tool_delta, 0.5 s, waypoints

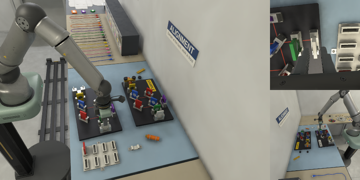R -103 773 605, 0 100 0, 32 0 -95, 22. Base. Camera 869, 4 67 74, 100 -7 0

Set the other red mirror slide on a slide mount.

R462528481500500560500 B500500500
